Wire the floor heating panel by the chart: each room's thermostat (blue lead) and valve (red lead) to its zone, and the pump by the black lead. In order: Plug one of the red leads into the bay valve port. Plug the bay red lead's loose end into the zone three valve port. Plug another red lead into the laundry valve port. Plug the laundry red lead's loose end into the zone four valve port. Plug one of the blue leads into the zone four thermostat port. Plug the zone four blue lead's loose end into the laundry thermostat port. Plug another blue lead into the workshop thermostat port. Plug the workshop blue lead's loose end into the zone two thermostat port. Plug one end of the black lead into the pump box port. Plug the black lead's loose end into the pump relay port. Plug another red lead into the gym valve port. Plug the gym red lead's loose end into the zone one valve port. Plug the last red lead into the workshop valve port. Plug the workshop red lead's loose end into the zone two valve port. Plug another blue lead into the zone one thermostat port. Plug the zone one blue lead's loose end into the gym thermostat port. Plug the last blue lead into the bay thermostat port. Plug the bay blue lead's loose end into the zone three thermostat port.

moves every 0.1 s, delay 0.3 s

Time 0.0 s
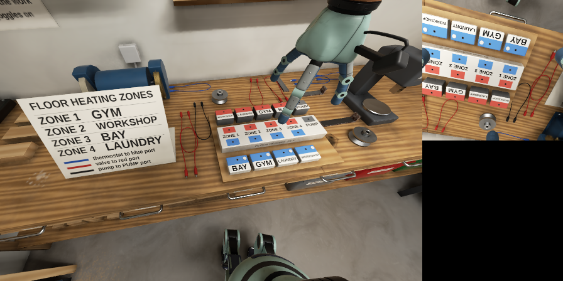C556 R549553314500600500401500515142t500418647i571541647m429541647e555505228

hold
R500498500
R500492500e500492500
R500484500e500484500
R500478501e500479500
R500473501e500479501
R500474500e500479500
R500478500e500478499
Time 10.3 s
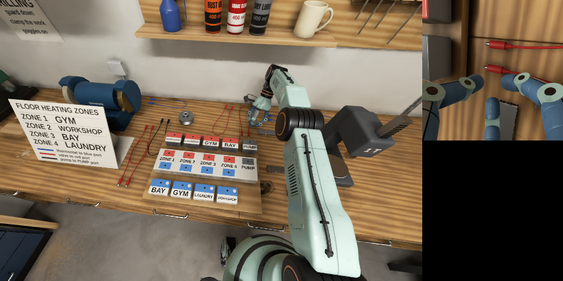C556 R558651381474589463552546572023t500480647i517510647m483510647e565584319

R500500500
hold
hold
Rt500493500
hold
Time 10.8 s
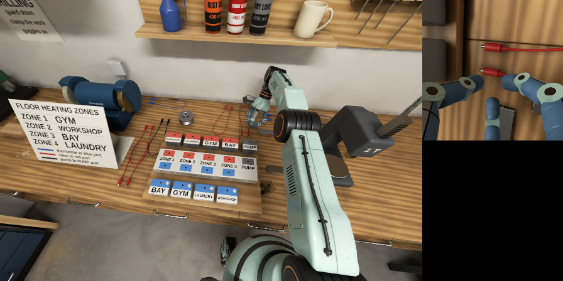C556 R558652382473589463552546572023t500480647i517510647m483510647e565587319

Rt500495500
hold
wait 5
R498506497
R495513495500499500500
R493519493
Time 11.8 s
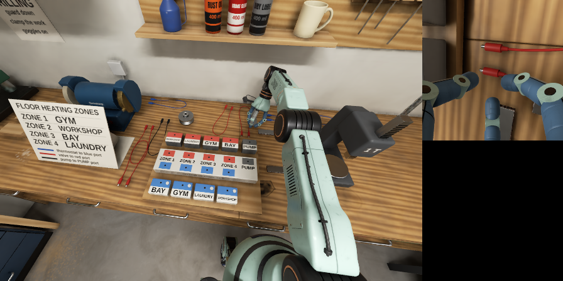C556 R558652382473589463552546572028t500474647i517510647m483510647e565586319

R494522494501499500500
R496519496
R498515498
R499510499
R500505500
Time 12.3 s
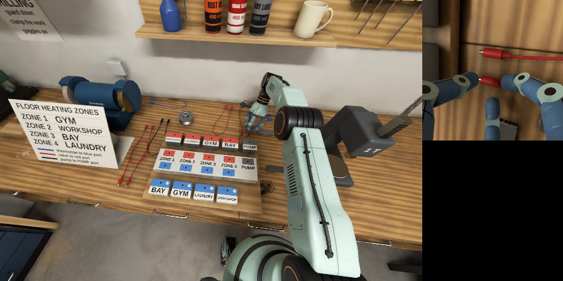C556 R556660379474589463551545573028t500474647i517510647m483510647e563582319

hold
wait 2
Ri486494495m514494495
Ri485493494m515493494
Ri488494495m512494495
Ri492497496m508497496
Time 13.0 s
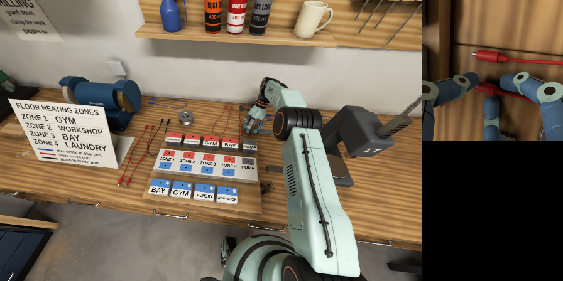C555 R555664379474589463551545574026t500474647i517508646m483508646e563583319

hold
Rm509498496
hold
hold
Ri493500497
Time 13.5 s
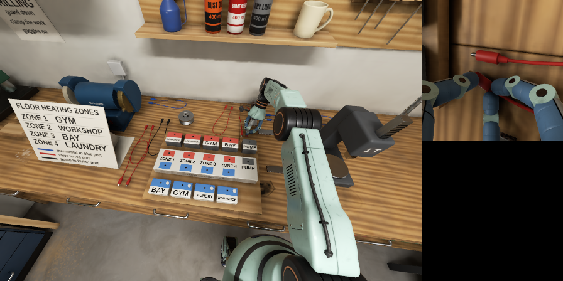C556 R555665379474589463551545573012t500474647i508502643m493502643e563584319

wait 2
R500494500
R500488500
R500481500
R500478500
R500484500
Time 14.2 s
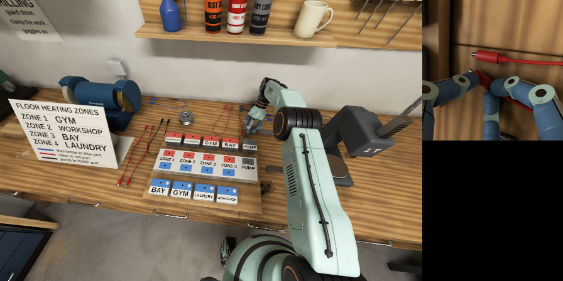C556 R555664379474589463551545573011t500474647i508502643m494502643e563583319

hold
R500500500499500500500
hold
hold
Rt500505500
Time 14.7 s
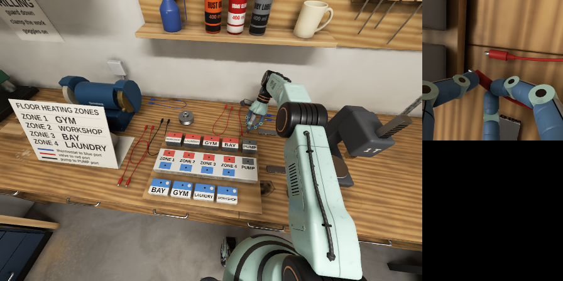C556 R555656379474589463551545574011t500474647i508502643m494502643e563578318

hold
hold
hold
Rt500502500
Rt500503499
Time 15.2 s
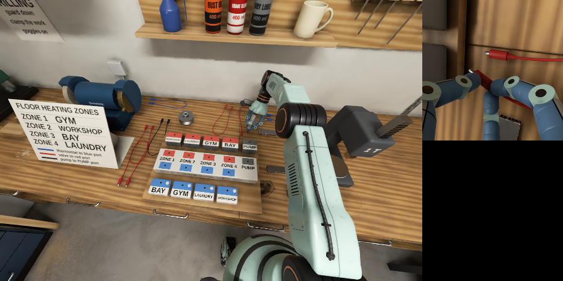C556 R555656379474589463551546573009t500477647i508502643m494502643e563579318

hold
hold
hold
Rt500510501i484493489m514493490
Rm515493489
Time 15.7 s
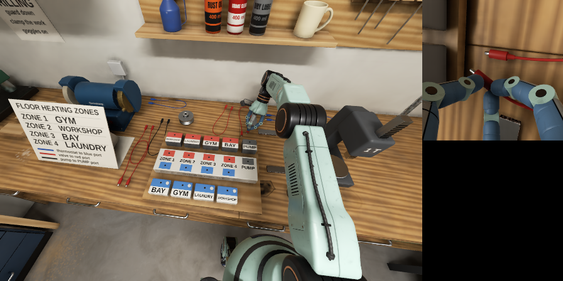C556 R555656379474589463551546573007t500480646i508502643m494502643e563579318

Rt500509502
Rt500513498m515495489
Rt500513495
Rt500511492
Rt500501496m516494489
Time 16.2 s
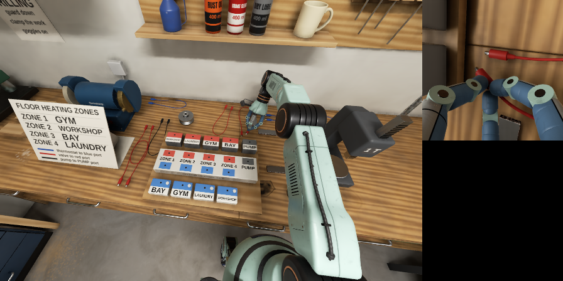C556 R555656379474589463551546573003t500486650i507501643m493501643e563579318

hold
hold
Rt500499500
Rt500499500
Rt500499500
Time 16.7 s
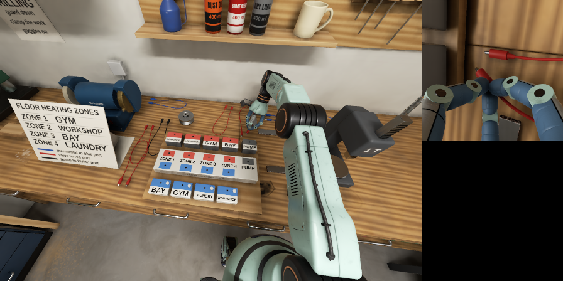C556 R555656379474589463551546573002t500487647i507500643m493500643e563579318

Ri484496490m516497490
R501496499501500499500t500501499
R503491498502501499500t500502499
R508483494505503499500
R514476489508506498500
R522467483511509496500
R528462478514512494500
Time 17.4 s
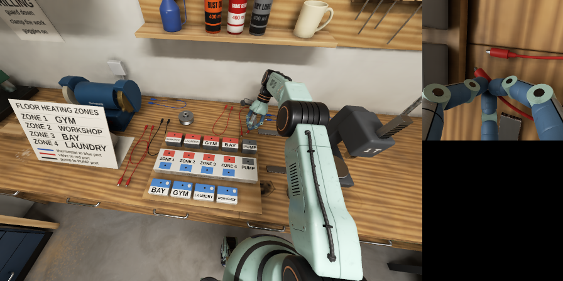C556 R556654378475590464551544574003t500486646i507500642m493499642e563576317

R531459475516513492500
R532460474517514491500
R531461474516515490500
R525464476515514489500
R510473481512511489500
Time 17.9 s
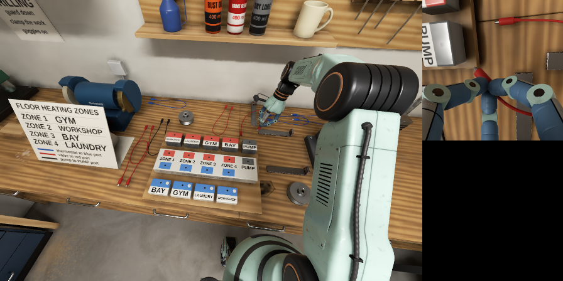C556 R568637370478597490567522570003t500486646i507500642m493499643e567540299

R494482486510508488500
R474493492507503487500
R459501497505499486500
R448507500504497486500
R444510501503496486500
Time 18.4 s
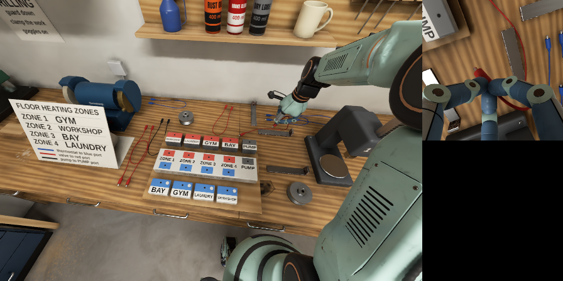C555 R577621359499598519583490555003t500486646i507500642m493499643e562517273

R443510501503495487500
R443511499504496486500
R447510495507498485500
R452509491509500484500
R461510488509502485500
